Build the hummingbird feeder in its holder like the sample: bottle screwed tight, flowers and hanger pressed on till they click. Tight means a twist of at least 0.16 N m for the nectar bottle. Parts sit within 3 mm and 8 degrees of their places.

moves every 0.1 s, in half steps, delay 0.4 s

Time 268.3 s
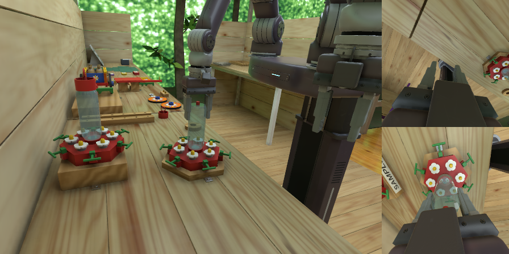C522 R506562424500600500594500533063e535450457 L564539343500600500428500569044e579421375

R501436502
R501418502
R501420502
R499434504502500501506
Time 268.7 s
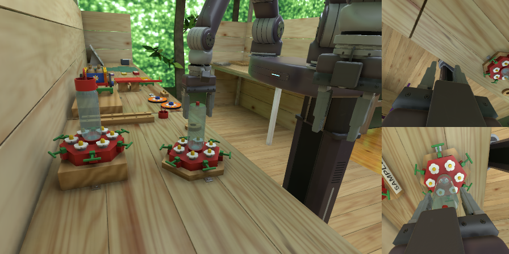C522 R506559424501600500595500532070e535449457 L563539344500600500428500569044e579421375

R498458514
R491478529500500500500
R486500554
R479516575
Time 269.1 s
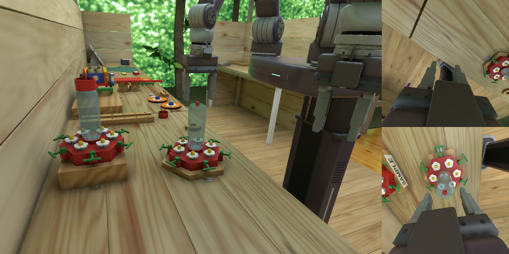C522 R506544424500600499595500532070e539440462 L564539344500600500428500569044e579421375

R475526591
R472534600
R469536603
R469536603
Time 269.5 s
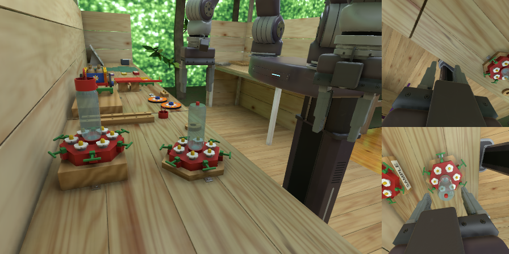C522 R504541432500600500595500532076e540436466 L564539343500600500428500569044e579421375

R468536605
R470536606
R470536606
R470538606
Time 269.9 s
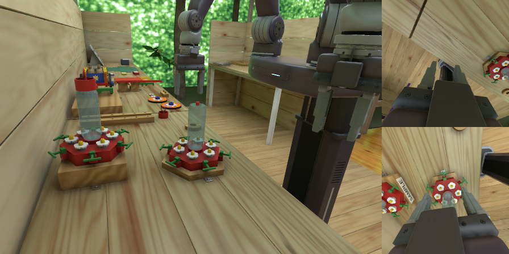C522 R497548452500600499595500532076e535437474 L564539344500600500428500569044e579421375

R468538605
R469536603
R468536605
R471536604
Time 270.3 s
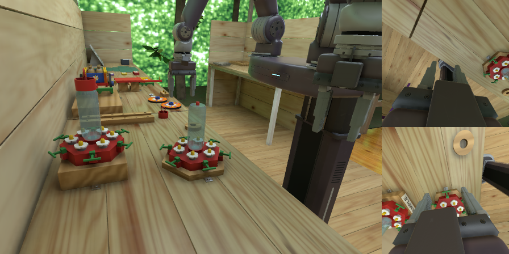C522 R490556473500600499595500532076e528440484 L563539344500600500428500569044e579421375

R471538604
R468538605
R468536605
R469536603
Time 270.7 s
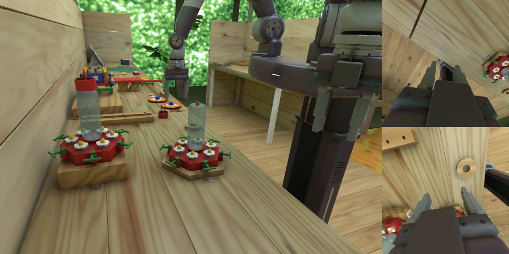C522 R484564495500600499595500532076e520446496 L563539344500600500428500569044e579421375

R469538603
R467538601
R473538590
R477536575
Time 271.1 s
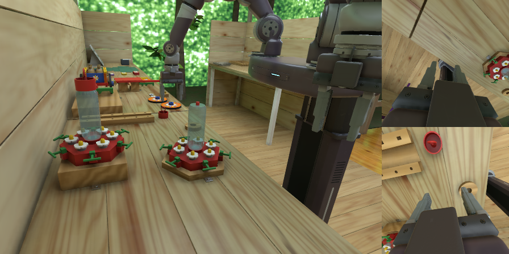C522 R477572516500600499595500532076e514455510 L563539344500600500428500569044e579421375

R486532548
R494528525
R498516508
R499504502
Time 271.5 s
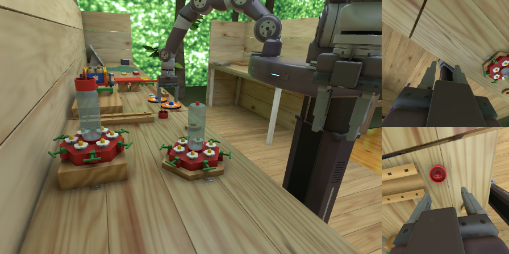C522 R471580535500600499595500532076e510465522 L563539344500600500428500569044e579421375

hold
R502498501500500500500
hold
hold
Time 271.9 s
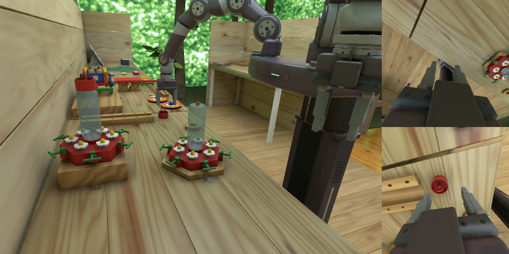C522 R469585540500600500595500532076e509472526 L563539344500600500428500569044e579421375

hold
hold
R502498499
R501498496
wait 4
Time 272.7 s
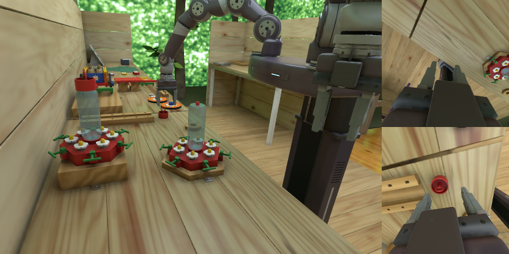C522 R469585540500600500595500532076e509472526 L563539344500600500428500569044e579421375

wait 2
R491506503
R480514504
R478524504
R485532502
R494544500
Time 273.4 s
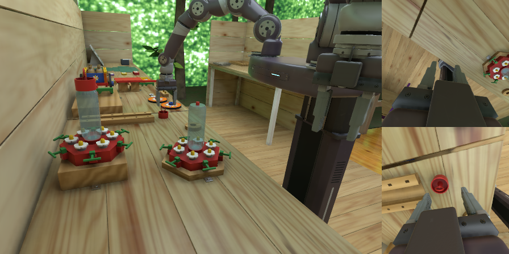C522 R469585540500600500595500532076e509472526 L563539344500600500428500569044e579421375

R498550501
R502546501
R504536501
R502518501
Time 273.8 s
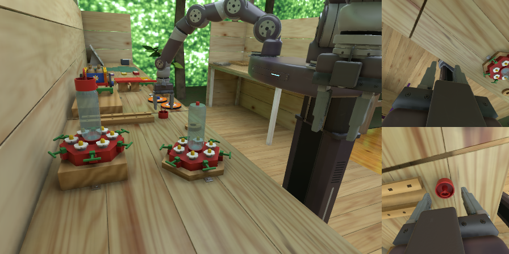C522 R465591540501600500595500532076e507479526 L563539344500600500428500569044e579421375

hold
hold
R502496499500500500460
R502498501500500500460
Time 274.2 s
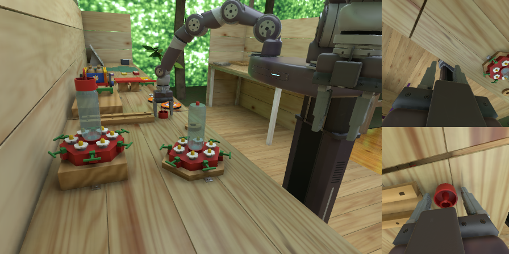C522 R465600540500600500595500532076e506488527 L563539344500600500428500569044e579421375

R502498501500500500460
R502498501500500500490
R500498500500500500490
R500498500500500500490
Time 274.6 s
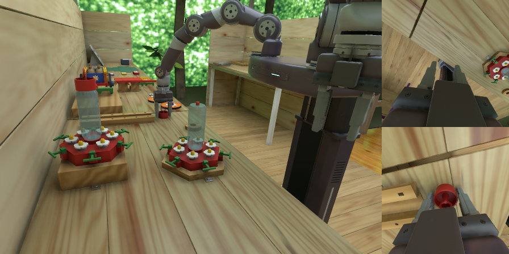C522 R465600540500600500595500532053e506488527 L563539344500600500428500569044e579421375

hold
hold
hold
hold
R502482501
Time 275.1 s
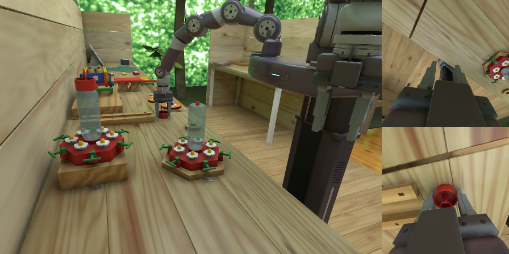C522 R465600540500600500595500532052e506489527 L563539344500600500428500569044e579421375

R502462499500496500500
R502436499500490500500
R503416497500484500500
R504398495500478500500
R505390491498474499500
R506388487499472498500
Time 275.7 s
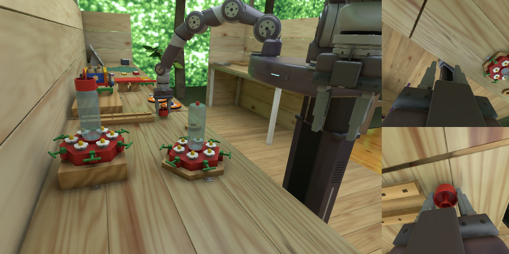C522 R465595540500600500594500534052e506485526 L563539344500600500428500569044e579421375

R507388483501470498500
R509390476501468498500
R512390468499466498500
R515394457499464498500
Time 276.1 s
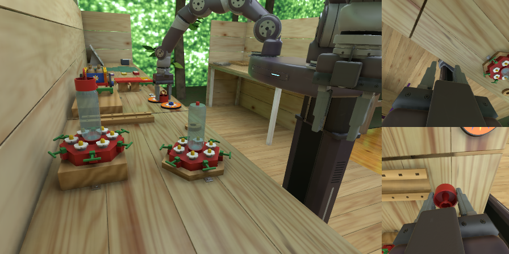C522 R465574539499600500587501549052e509468525 L563539344500600500428500569044e579421375

R519402445498462499500
R521422429498462499500
R526440414499460498500
R530464400501460498500
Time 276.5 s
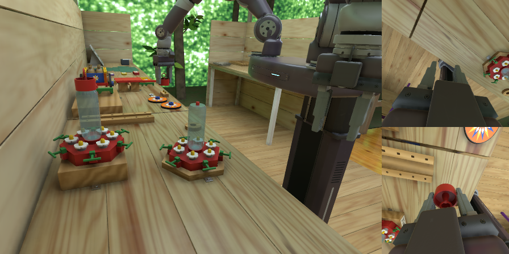C522 R467552533499600500574500567052e516450520 L563539344500600500428500569044e579421375

R534484393500460500500
R535496391498460499500
R534498393499460498500
R532498393499460498500
